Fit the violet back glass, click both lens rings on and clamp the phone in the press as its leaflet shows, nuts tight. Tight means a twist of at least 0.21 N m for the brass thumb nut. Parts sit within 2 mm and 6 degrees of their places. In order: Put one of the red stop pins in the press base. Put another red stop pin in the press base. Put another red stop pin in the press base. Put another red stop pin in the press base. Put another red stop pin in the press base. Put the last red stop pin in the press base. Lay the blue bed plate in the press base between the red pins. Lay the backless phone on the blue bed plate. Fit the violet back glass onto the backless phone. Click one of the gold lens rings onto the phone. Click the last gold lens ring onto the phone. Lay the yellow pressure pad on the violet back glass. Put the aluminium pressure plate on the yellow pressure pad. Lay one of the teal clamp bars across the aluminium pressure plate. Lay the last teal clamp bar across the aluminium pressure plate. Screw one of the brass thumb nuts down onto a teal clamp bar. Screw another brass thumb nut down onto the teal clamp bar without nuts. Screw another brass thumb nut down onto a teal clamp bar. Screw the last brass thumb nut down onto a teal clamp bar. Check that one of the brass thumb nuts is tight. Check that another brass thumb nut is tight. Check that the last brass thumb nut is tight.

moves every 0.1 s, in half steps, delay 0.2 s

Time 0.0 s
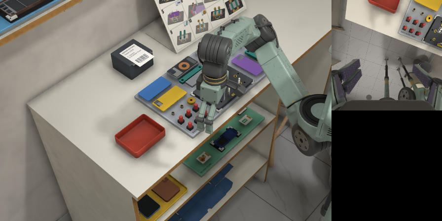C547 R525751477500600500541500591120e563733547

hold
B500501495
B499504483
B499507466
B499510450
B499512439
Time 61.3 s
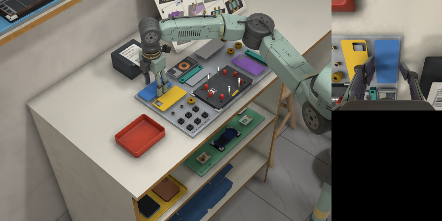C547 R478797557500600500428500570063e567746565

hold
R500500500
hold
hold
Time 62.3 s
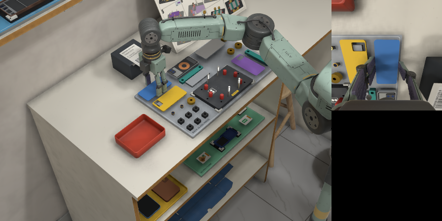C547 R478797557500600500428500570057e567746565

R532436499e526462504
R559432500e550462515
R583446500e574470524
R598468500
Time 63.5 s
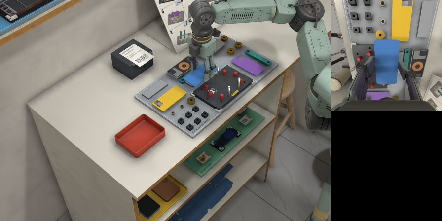C547 R526780557499600501428499570057e616738574

R548544500
R522542499
R506528499
R502512499
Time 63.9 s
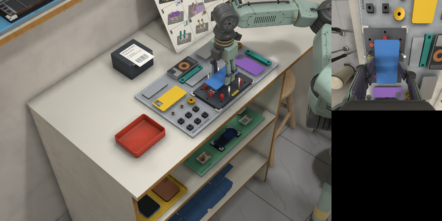C547 R540787557500600500428499570057e627744574

hold
hold
hold
hold
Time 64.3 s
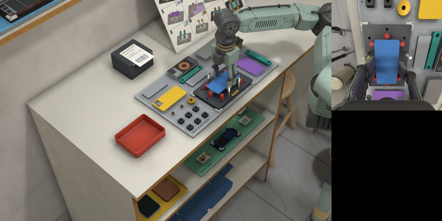C547 R540790557500600500428500570057e627744574

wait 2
R500502500
R500504500
R500506500
R500508500
R500508500
R500510500
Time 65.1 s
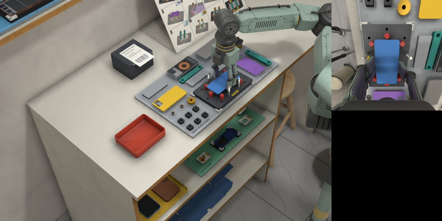C547 R540791557500600500428500570057e627745574

R500510500
R500510500
R500510500
R500510500
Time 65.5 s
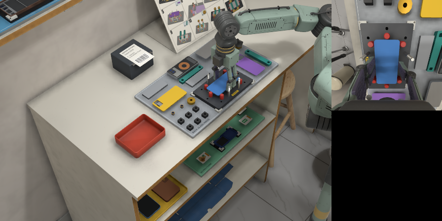C547 R540793557500600500428500570057e627746574

R500510500e502498499
R500510500
R500506500
R500500500
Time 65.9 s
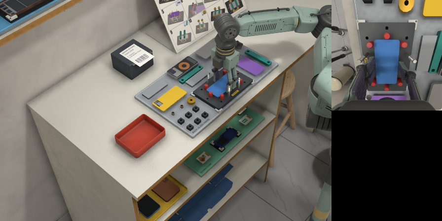C547 R540795557500600500428500570057e628747574

hold
hold
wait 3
R500500500500500500510
R500500500500500500507
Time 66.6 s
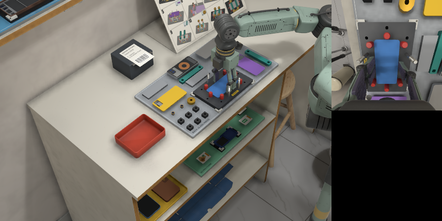C547 R540795557500600500428500570057e628747574

hold
hold
hold
R500494500
R500486500
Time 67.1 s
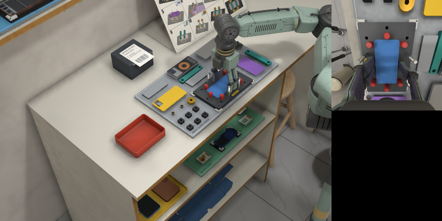C547 R540795557500600500428500570064e628747574

R500474500
R500464500
R500452500
R498444501500500500506
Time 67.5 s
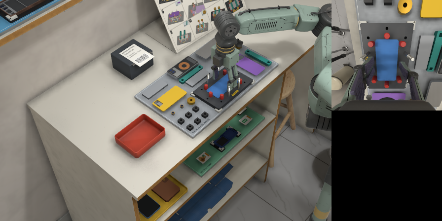C547 R540790557500600500428500570064e627745574

R479454516e477472497
R455474536e455480502
R431492552e437490506
R420500562e426498506
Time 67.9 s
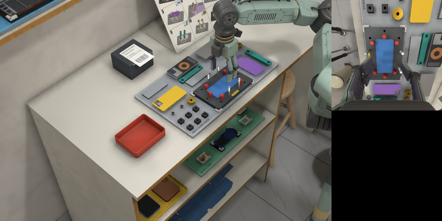C547 R536781560500600500428500570070e623740574

R416506566e421502504
R415510564e419504501
R417518563e420508498
R422528561503500501500e424514497
